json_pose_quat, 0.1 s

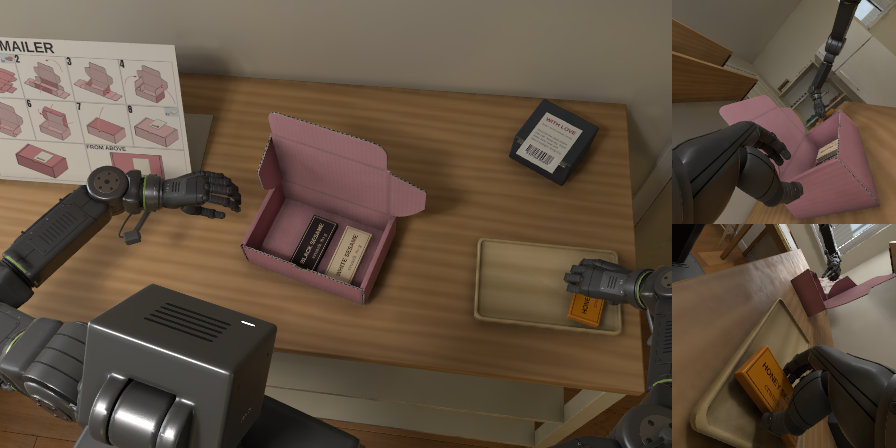R 577 -360 28, 31 3 -95, -9 100 0, 47, tips 13 11 105, 17 70 105, 3 70 106, -11 65 103, -23 65 92. L 438 275 112, 29 -57 -77, -36 68 -64, 30, tips 13 -18 105, 18 -60 106, 3 -61 105, -11 -61 102, -23 -63 92. Base. Camera 38 -197 1140, 39 24 -89, 42 -91 -6
{"right": {"position": [0.577, -0.360, 0.028], "rotation": [0.158, -0.044, 0.986, 0.008], "gripper": 0.047, "thumb": [0.013, 0.011, 0.105], "index": [0.017, 0.070, 0.105], "middle": [0.003, 0.070, 0.106], "ring": [-0.011, 0.065, 0.103], "little": [-0.023, 0.065, 0.092]}, "left": {"position": [0.438, 0.275, 0.112], "rotation": [0.079, -0.224, 0.914, -0.329], "gripper": 0.030, "thumb": [0.013, -0.018, 0.105], "index": [0.018, -0.060, 0.106], "middle": [0.003, -0.061, 0.105], "ring": [-0.011, -0.061, 0.102], "little": [-0.023, -0.063, 0.092]}, "base": [0.000, 0.000, 0.000]}

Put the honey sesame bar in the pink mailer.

{"right": {"position": [0.564, -0.323, 0.059], "rotation": [0.158, -0.042, 0.987, 0.008], "gripper": 0.032, "thumb": [0.013, 0.031, 0.101], "index": [0.017, 0.058, 0.104], "middle": [0.003, 0.061, 0.104], "ring": [-0.011, 0.063, 0.102]}, "left": {"position": [0.437, 0.274, 0.112], "rotation": [0.080, -0.224, 0.914, -0.329], "index": [0.018, -0.061, 0.106]}}
